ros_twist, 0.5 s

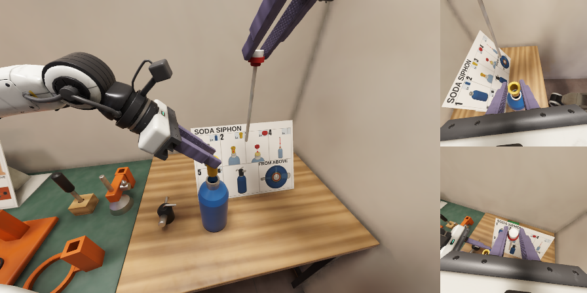R 501 50 522, 58 44 -69, 61 -80 0, 31. L 412 121 306, 40 -56 -72, -82 -57 0, 35. Base. Camera 154 24 542, 77 23 -60, 28 -96 0

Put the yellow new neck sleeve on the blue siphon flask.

right_twist: {linear: {x: 0.000, y: 0.000, z: 0.000}, angular: {x: 0.00, y: 0.00, z: 0.00}}
right_gripper: {position: 0.021}
left_twist: {linear: {x: 0.000, y: 0.001, z: -0.082}, angular: {x: 0.00, y: 0.00, z: 0.00}}
left_gripper: {position: 0.000}
cmd_vel: {linear: {x: 0.000, y: 0.000}, angular: {z: 0.000}}
